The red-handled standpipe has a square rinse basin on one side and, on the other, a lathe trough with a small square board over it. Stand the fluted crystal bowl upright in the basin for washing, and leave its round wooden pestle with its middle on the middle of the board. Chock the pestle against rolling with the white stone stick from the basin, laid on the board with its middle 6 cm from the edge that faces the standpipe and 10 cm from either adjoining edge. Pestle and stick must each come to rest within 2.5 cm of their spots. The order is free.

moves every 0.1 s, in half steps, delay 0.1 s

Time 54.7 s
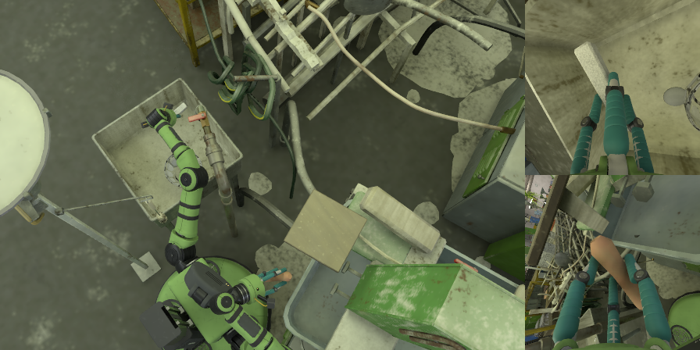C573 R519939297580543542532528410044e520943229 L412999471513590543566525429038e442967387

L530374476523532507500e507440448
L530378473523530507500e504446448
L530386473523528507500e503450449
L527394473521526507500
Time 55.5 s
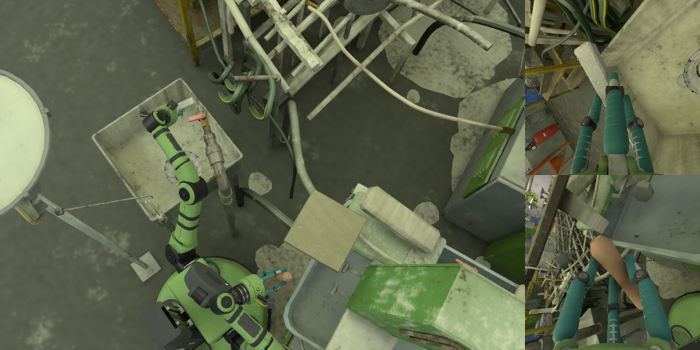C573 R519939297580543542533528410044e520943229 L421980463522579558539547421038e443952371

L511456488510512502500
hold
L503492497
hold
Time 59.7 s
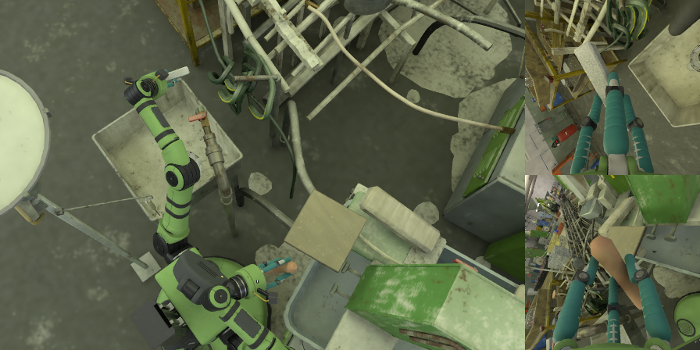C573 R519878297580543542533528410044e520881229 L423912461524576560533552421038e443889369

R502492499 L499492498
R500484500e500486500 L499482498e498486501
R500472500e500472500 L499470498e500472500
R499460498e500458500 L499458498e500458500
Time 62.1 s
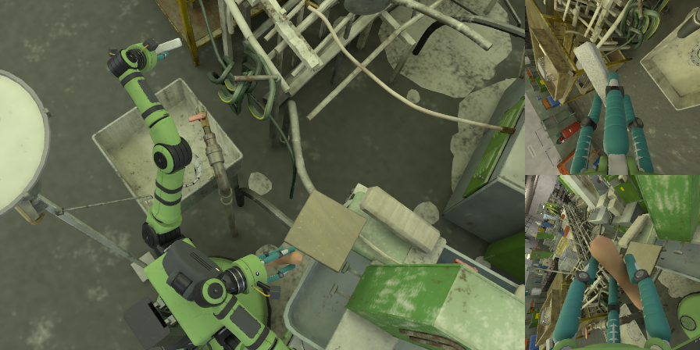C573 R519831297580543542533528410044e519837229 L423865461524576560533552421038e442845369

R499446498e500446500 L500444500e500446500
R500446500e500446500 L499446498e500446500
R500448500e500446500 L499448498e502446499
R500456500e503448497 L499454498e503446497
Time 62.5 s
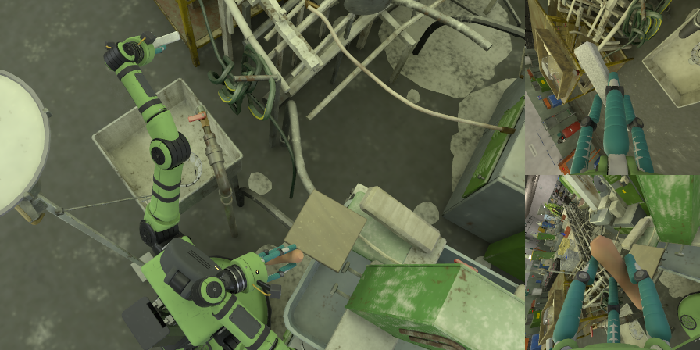C573 R519822297580543542533528410044e519828229 L423856461524576560533552421038e442836369

R499466498e505454496 L502462499e506452498
R500478497e503468497 L502474499e504466499
R502488499 Le502484499
R502494499
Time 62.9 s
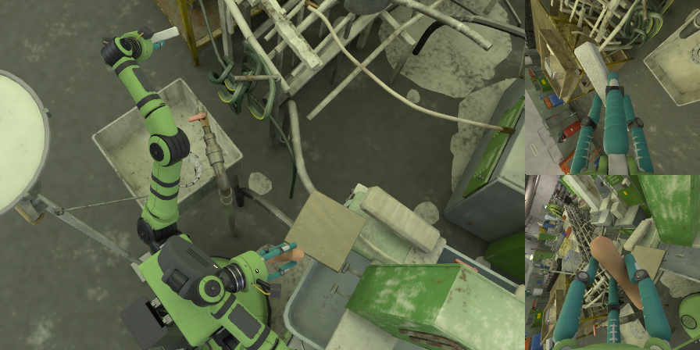C573 R519817297580543542533528410044e520820229 L423851461524576560533552421038e443828369

hold
hold
hold
hold
hold
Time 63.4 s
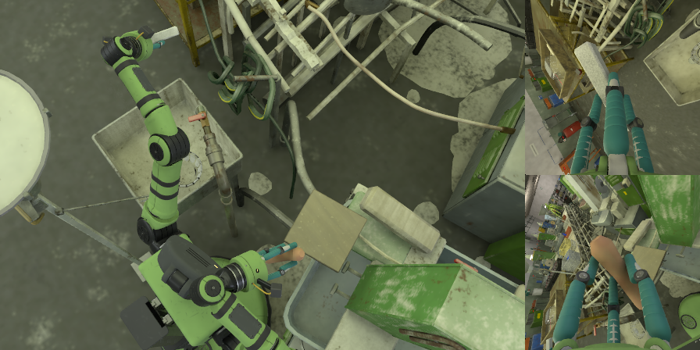C573 R519816297580543542533528410044e520820229 L423850461524576560533552421038e443827369

L503492503
L506486508500500503500e504510515
L511478514501500504500e506518523
L518472522503502507500e508526532
L526466526503504507500e502530537
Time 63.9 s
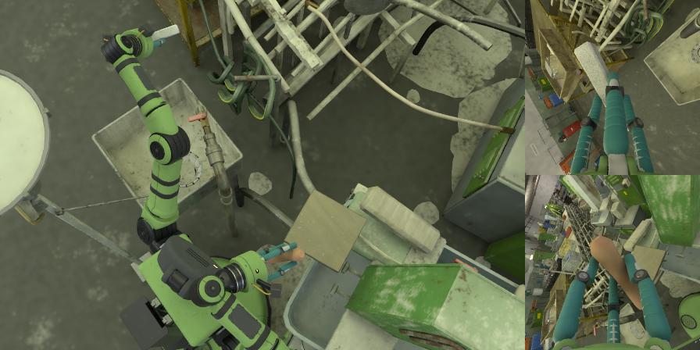C573 R519816297580543542533528410044e520820229 L424849462523576560532552421038e443829371

L537464527503508510500e494532541
L548462528503512510500e490534542
L560466527504516512500e483532539
L571472525504520512500e477530539
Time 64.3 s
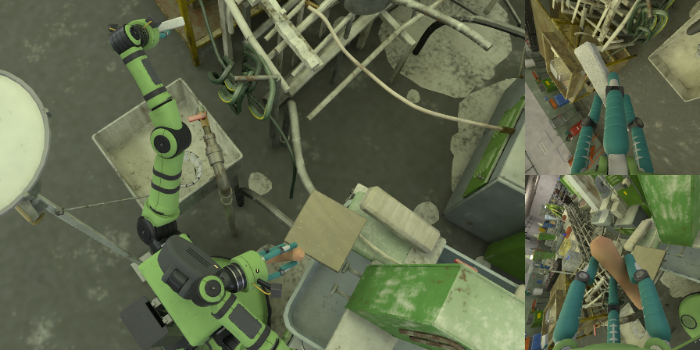C573 R519816297580543542533528410044e520820229 L429843467521577561526555421038e442834377

L586482524506524511500e476528534
L603494523507530512500e479526532
L619510517507536512500e497530525
L625528512507538512500e529532523
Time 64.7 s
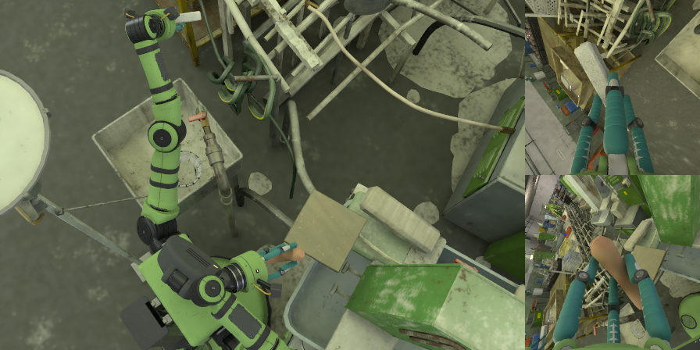C573 R519816297580543542533528410044e520820229 L442839471524577560512559420038e439839383

L619542507506538511500e559542517
L604546502508534509500e577548513
L584544497506528508500e573550508
L563538496505520506500e559546507
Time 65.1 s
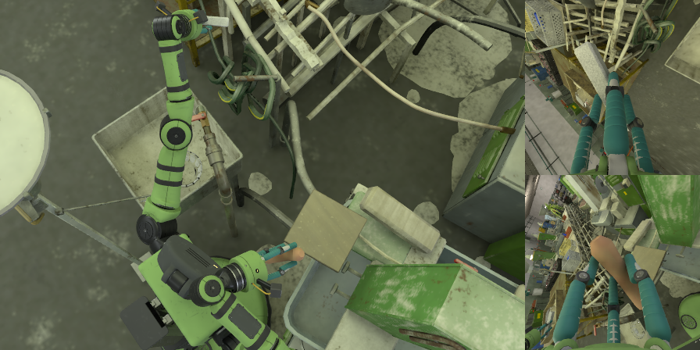C573 R519816297580543542533528410044e520820229 L462845473531577556491561422038e446845386

L543530493503514503500e542538505
L526520494504510502500
L513510497503506500500
hold
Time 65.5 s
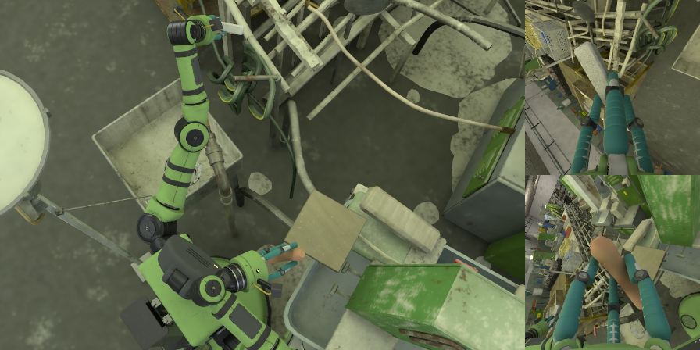C573 R519816297580543542533528410044e520820229 L471852473534576555481563425038e455853387

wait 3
L499498498
hold
L503496497
L513492497501504502500
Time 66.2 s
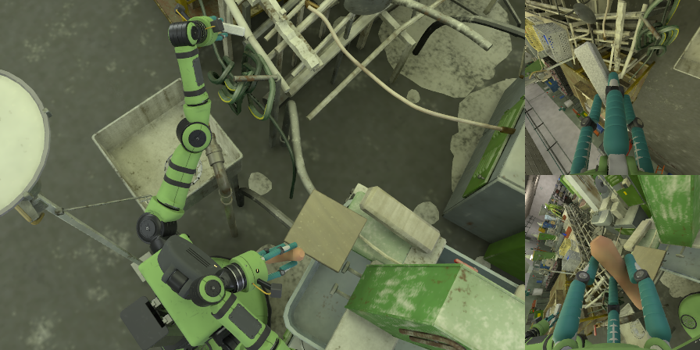C573 R519816297580543542533528410044e520820229 L471852473535576555481563425038e455853387

L526488497501508504500e480490503
L537484496502512506500e470486504
L551488493502516506500e467484503
L561494490504520505500e474482500
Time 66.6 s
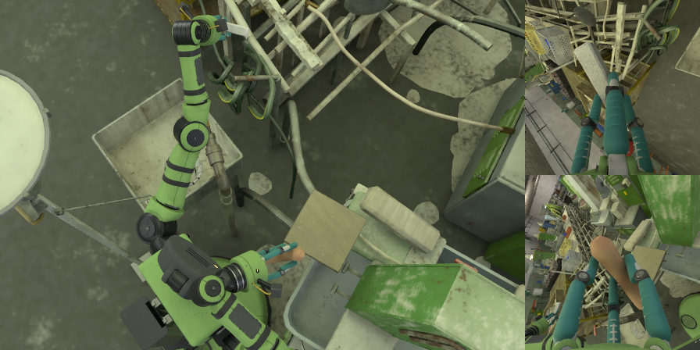C573 R519816297580543542533528410044e520820229 L475850472535577554476563426038e453852388

L570504485505522506500e486488498
L575514481505524506500e507504499
L576524480505524509500e525526503
L571530479505524506500e538544513
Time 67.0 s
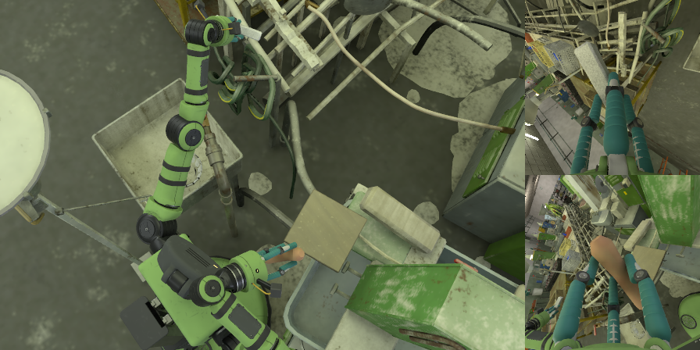C573 R519816297580543542533528410044e520820229 L486851470538577552466563431038e450850387

L559532481505520506500e538552516
L546530484504516505500e528550513
L528520487503512503500
hold
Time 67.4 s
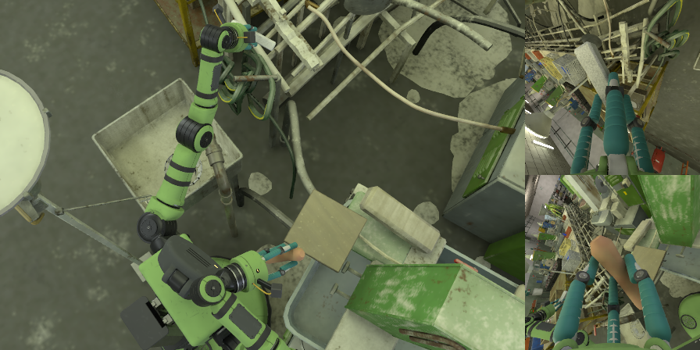C573 R519816297580543542533528410044e520820229 L497857467541577549454563438038e456859390

hold
hold
hold
hold
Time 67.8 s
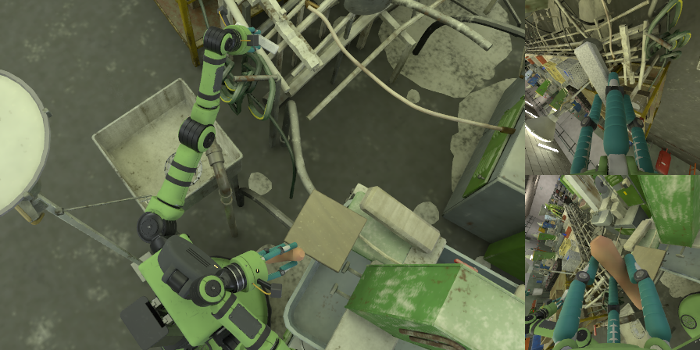C573 R519816297580543542533528410044e520820229 L498857466542577548453563439038e457859390

hold
hold
hold
L499498498
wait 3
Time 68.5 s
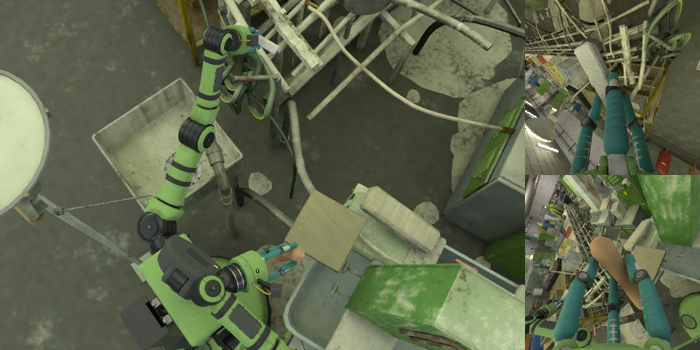C573 R519816297580543542533528410044e520820229 L498857467542577548453563439038e457860390

L502498496
L505496493500502500500
L514494489498504501500
L522492485500508503500
L531490481501512504500e493466488
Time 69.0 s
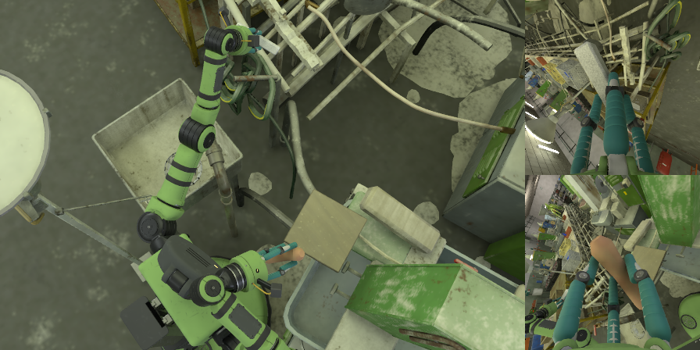C573 R519816297580543542533528410044e520820229 L499857466542578547452563439038e457859389

L535488477501514504500e489460483
L534492475499512506500
L530496476498512504500e492450473
L538500467499516506500e504464476
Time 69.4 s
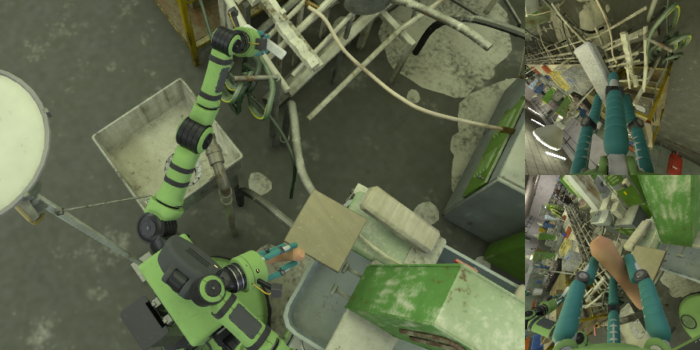C573 R519816297580543542533528410044e520820229 L505856462543579544445561443038e456853387

L549504456501522507500e517484483
L555510451499524508500e525510493
L550512457499522508500e521508491
L547516462501520507500e521496488
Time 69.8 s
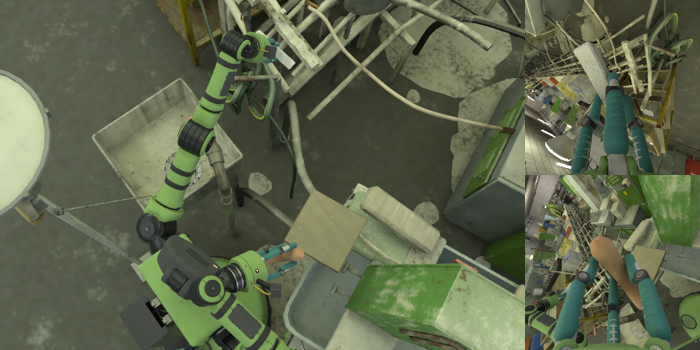C573 R519816297580543542533528410044e520820229 L514857455544581538435558450038e459850383

L542516466499518506500e518502491
L535516467499516506500e514522504
L532518467499516506500e511542520
L531524468499516506500e506552523
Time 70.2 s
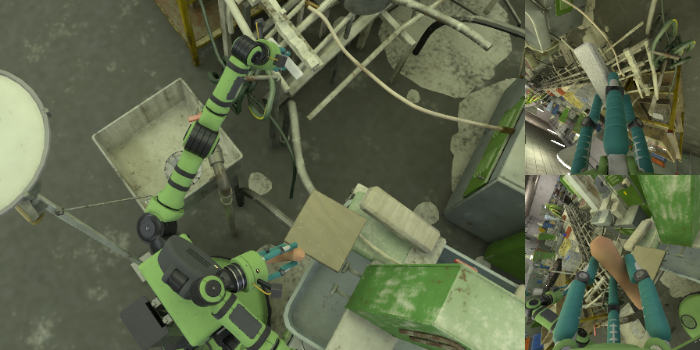C573 R519816296580543542533528410044e520820229 L520860449544583534429556457038e461852383

L531530465499516506500e501550527
L528530467501514504500e498544527
L522528470501512504500e495536522
L516522475500510503500e494526515
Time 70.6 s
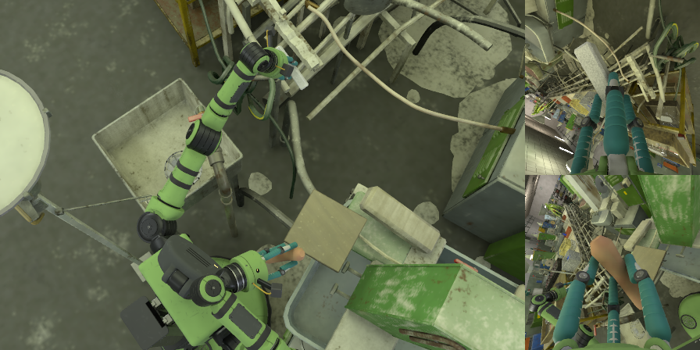C573 R519816297580543542533528410044e520820229 L525865444544584530424553463038e461860387

L511514481500508503500e496516508
hold
hold
hold
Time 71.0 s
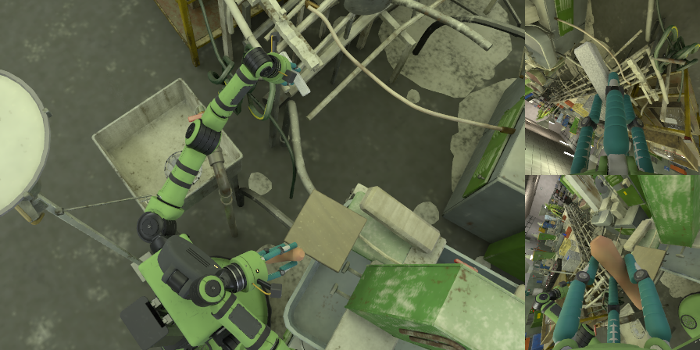C573 R519816297580543542533528410044e520820229 L527867442544585529422552466038e461862389

hold
L500498497
L504496492500502500500
L512494483498506501500
L522492473497510503500
L530490461497514505500
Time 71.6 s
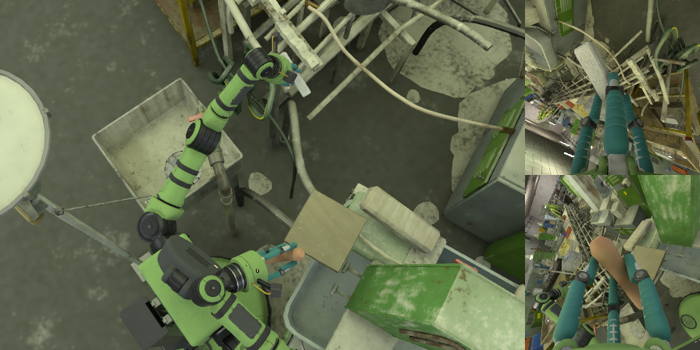C573 R519816297580543542533528410044e520820229 L528867441544585527421552467038e462861387

L537488450497516505500e526460462
L542490441498518507500e529456456
L539490440497518505500e533456448
L535494441497520505500e536462448
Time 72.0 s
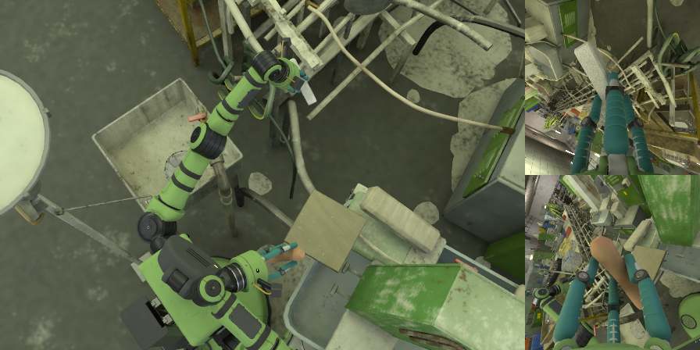C573 R519816297580543542533528410044e520820229 L533866434544587522417549472038e466856382

L534498434495522507500e532474454
L539504420498526510500e537478453
L550510393494534512500e536492456
L553516383496536514500e540496457
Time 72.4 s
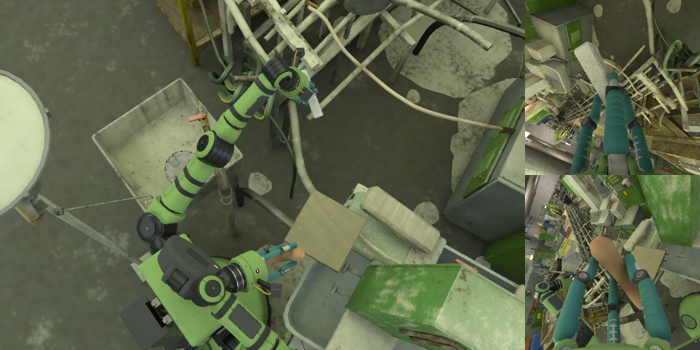C573 R519816297580543542533528410044e520820229 L540866423542589515412544482038e472851374

L546518394494532512500e525506477
L534522411496526511500e510514502
L522528418496524511500e494520525
L517536415496526511500e489522532
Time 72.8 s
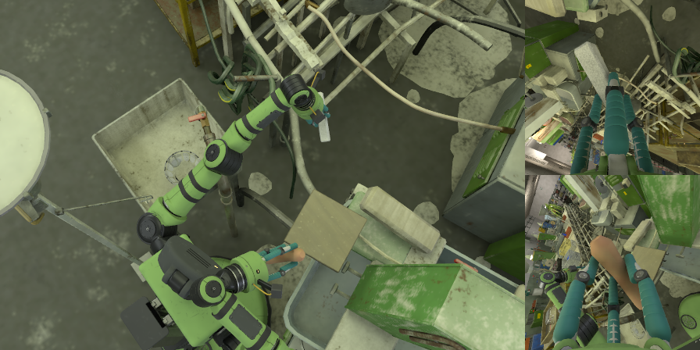C573 R519816296580543542533528410044e520820229 L548868406538593505407538498038e476851369

L511544409496528514500e487520528
L508550404496526514500e487514526
L505552407497524515500e487510518
L498552414497522512500e485504517
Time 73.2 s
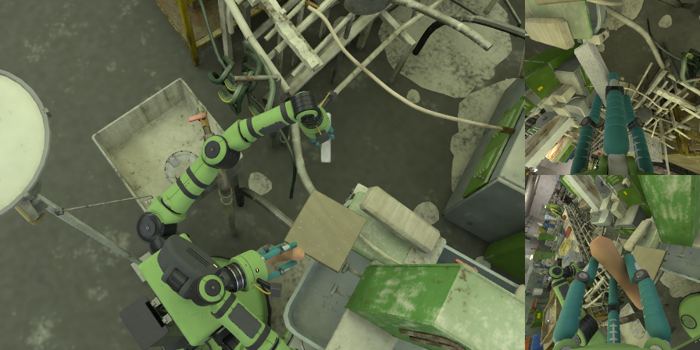C573 R519816297580543542533528410044e520820229 L551875391531595499406531512038e475855374

L492548427499518511500e486500514
L488542440498514510500e486498511
L487536452499510508500e488496507
L490528465499508506500e491494505
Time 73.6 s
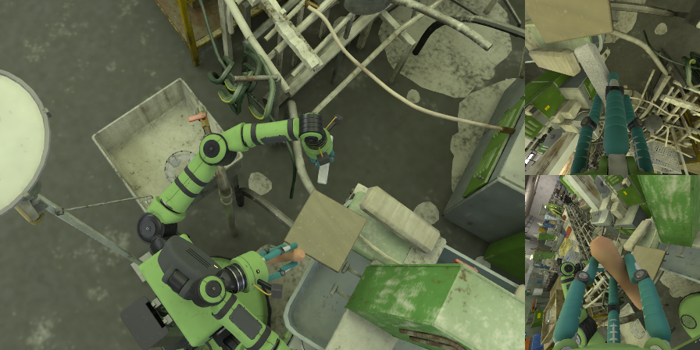C573 R519816297580543542533528410044e520820229 L551883378524597495406524522038e472855376

L492520473e494492505
L496510485500504503500
hold
hold
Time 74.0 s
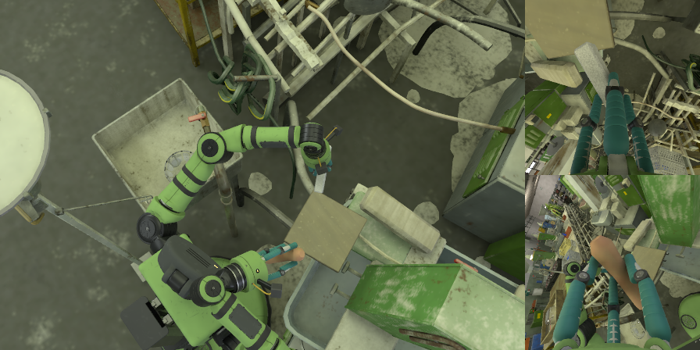C573 R519816296580543542533528410044e520820229 L549887373521598494406522526038e471854377

hold
hold
hold
L497506474495504504500
L494516451493510508500
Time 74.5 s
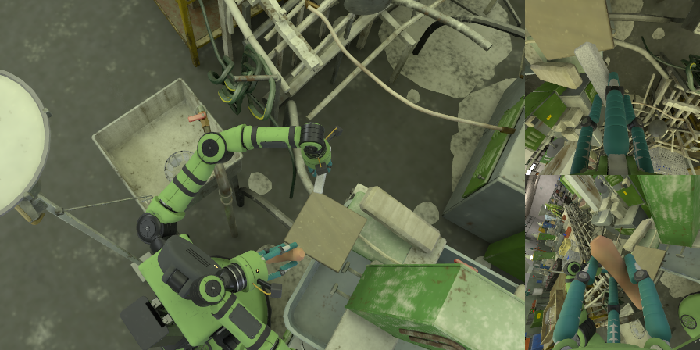C573 R519816297580543542533528410044e520820229 L549888373520598494406521526038e471854377

L490528421488518514500
L489536403487524518500
L488542392483526521500
L487544388485526522500
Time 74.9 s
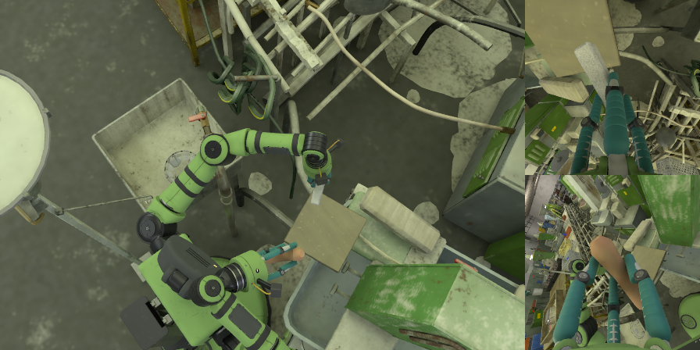C573 R519816297580543542533528410044e520820229 L548893360511598486407516534038e476857375

L486542393483526521500e537520470
L485540402485524520500
L487540423487518516500
L488544443490514513500
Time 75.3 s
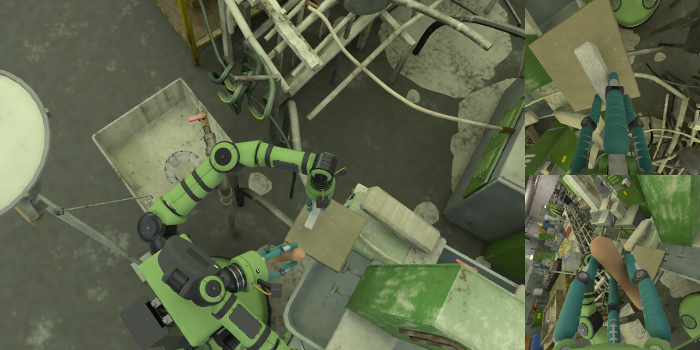C573 R519816297580543542533528410044e520820229 L546899345498597477411509545038e480860371

L492546468
L496546485
L499540496
L500532500
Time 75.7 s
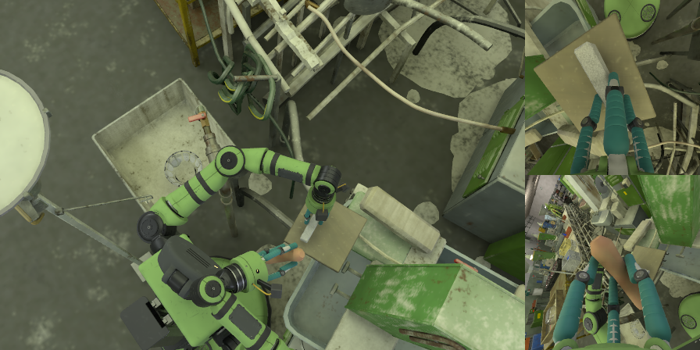C573 R519816297580543542533528410044e520820229 L545908337491596474414506550038e483865371

L500518500
hold
hold
hold
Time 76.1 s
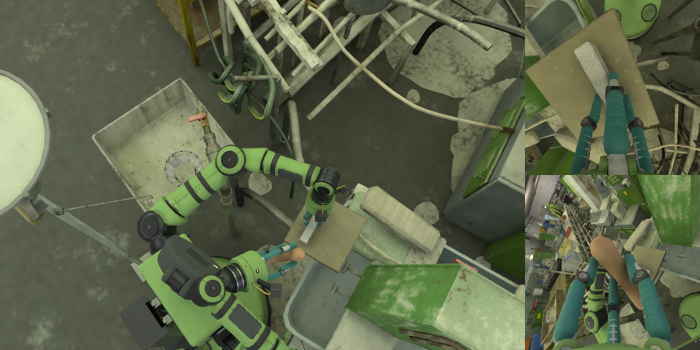C573 R519816297580543542533528410044e520820229 L545910337491596473414506550038e483866371

hold
L500498500500500500500
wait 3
L500500500500500500518
hold
hold
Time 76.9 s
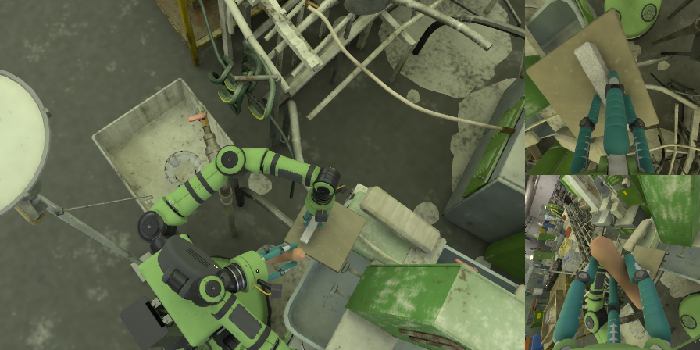C573 R519816297580543542533528410044e520820229 L545910337491596473414506550057e483867371

hold
R503506503498498501500 L500494500
R512522511494494505500 L500474500
R520540522488488510500 L498450504502500499500
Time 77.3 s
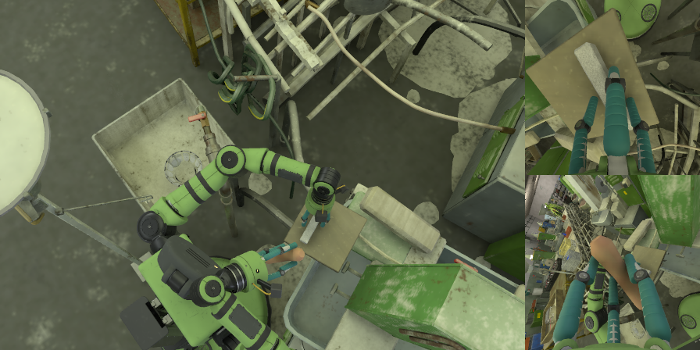C573 R519817297579544543533527410044e521820229 L545909337491596473414506550056e483866371

R531558532480484516500 L493428513506500495503
R537570537475480520500 L484422531512498490506
R542580543472478523500 L473432555521496481500e445446534
R543586547470476524500 L462450574528496475505
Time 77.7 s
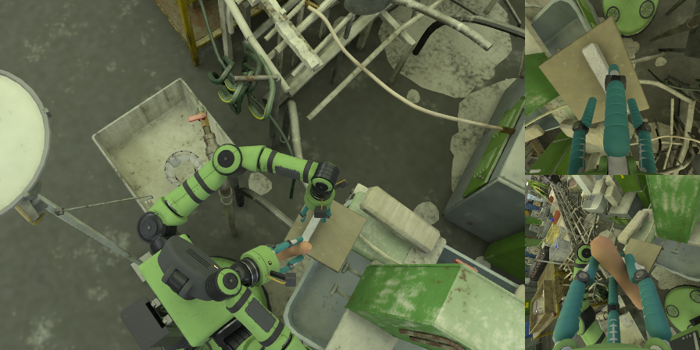C573 R524826302571555544539521410044e526823231 L543899340495597477414507550062e482862370

R544590549470474524500 L454466586532496469500
R544592549470474524500e553538522 L453476589532494469504
R546592548470474524500e542534515 L453482589532494469500
R548592547469474525500e539534520 L455484585533494471504
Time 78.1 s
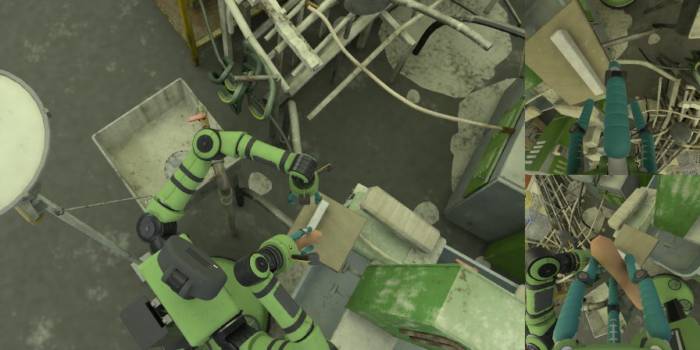C573 R532843311555573541551510415044e538830235 L535892356514599497414514549071e464854382

R548590547469472525500e542536530 L457486581532496472500
R546590548469472525500 L460484575530496473503
R546590548470474524500 L464486567525496477500
R546592548469474522500 L468488562524496478500
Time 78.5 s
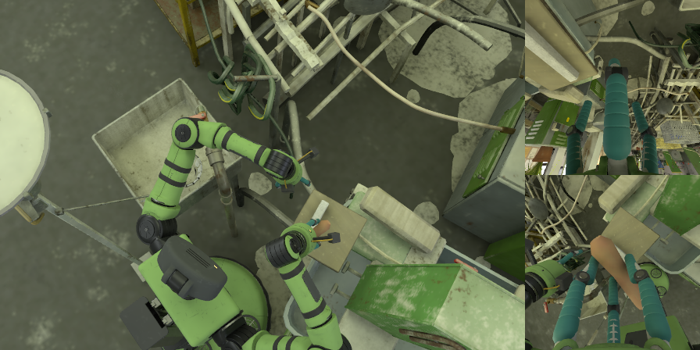C573 R540858319537586534563503422044e545837241 L528890368530594515415519550079e450853389

R548592547469474522500 L471490554521496481500
R548590547470474524500 L476490547517496483503e446500515
R546590545470474524500 L479492537514498486500
R546588545470474524500 L484494528511498491500
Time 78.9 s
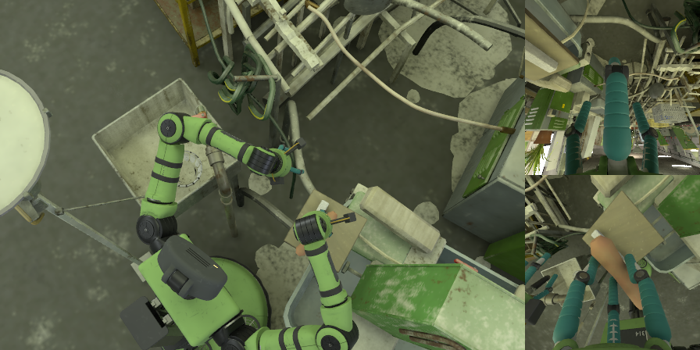C573 R547871326522595523573500431044e550843248 L524889376538589525416522550082e443854392

R545588543472476523500 L490496516
R543586540472478520500 L496498508503500497500
R540586537474478518500 L500500503
R532582531478482515500
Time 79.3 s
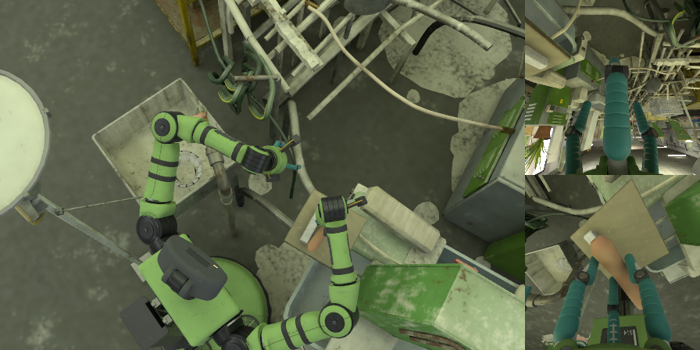C573 R555888334506600507583499444044e553853263 L523888379541587528417523551082e438854393

R523580522484486513500
R514574514491492508500
R508566507
R503550500
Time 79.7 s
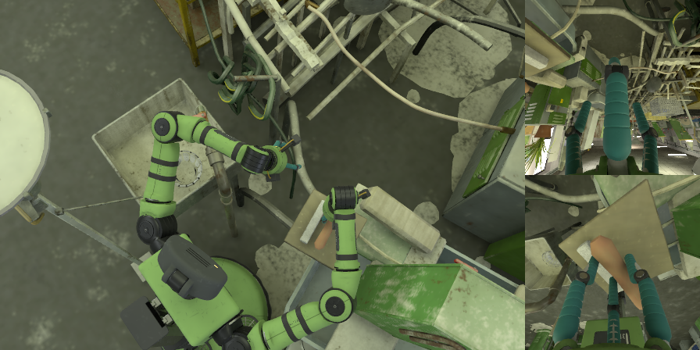C573 R559900337500600500586500449044e554860269 L523888379541587528417523551082e438854393

R502532499
hold
hold
hold
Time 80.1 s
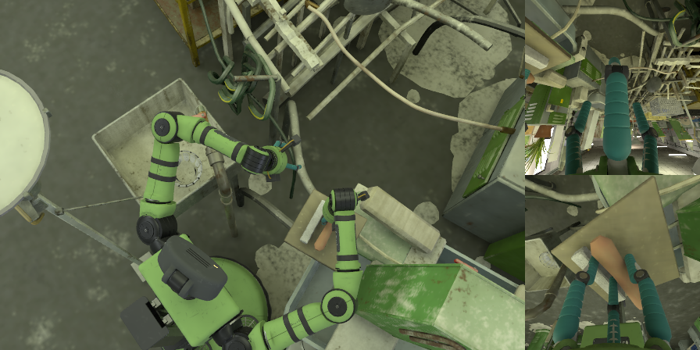C573 R559905337500600500586500449044e555862269 L523888379541587528417523551082e438854393

hold
hold
hold
L501502502
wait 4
R498502501
R498508501
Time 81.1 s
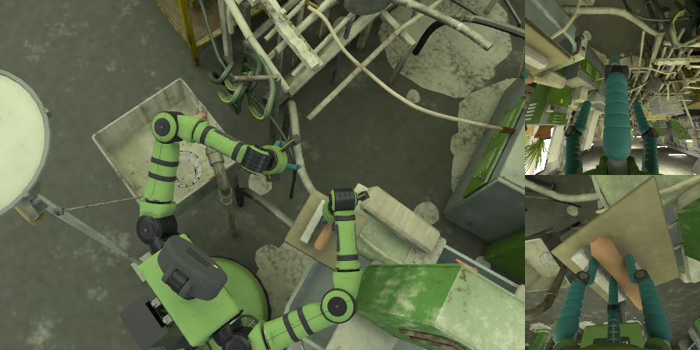C573 R559904337500600500586500449044e555862269 L523888379541587528417523551082e438854393

R497512503
R497516503
R498514501
R500514500
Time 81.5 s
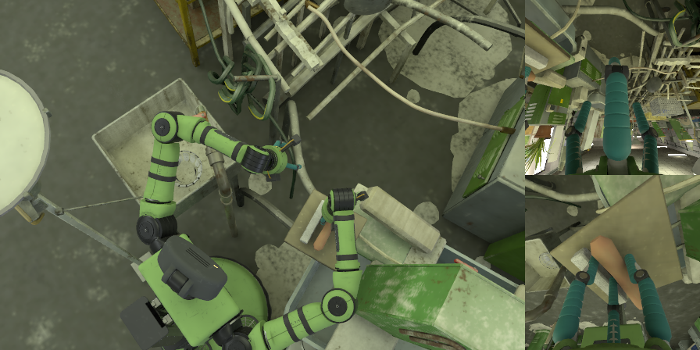C573 R558906337500600500586500449044e555862269 L523888379541587528417523551082e438854393

R500514500
R500516500
R500516500
R500516500
